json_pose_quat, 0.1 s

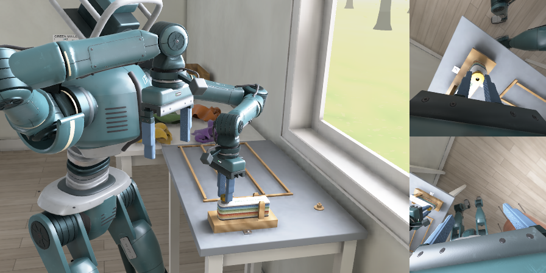R 376 -179 359, 0 0 -100, 0 -100 0, 110. L 337 147 97, 0 -2 -100, -90 44 -1, 27. Base. Camera 876 -859 668, -49 81 -33, 85 53 3
{"right": {"position": [0.376, -0.179, 0.359], "rotation": [0.000, -1.000, 0.000, 0.000], "gripper": 0.110}, "left": {"position": [0.337, 0.147, 0.097], "rotation": [0.005, 0.530, -0.848, 0.007], "gripper": 0.027}, "base": [0.000, 0.000, 0.000]}

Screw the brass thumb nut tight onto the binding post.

{"right": {"position": [0.377, -0.179, 0.359]}, "left": {"position": [0.338, 0.148, 0.096], "rotation": [-0.002, 0.321, -0.947, 0.001], "gripper": 0.019}}
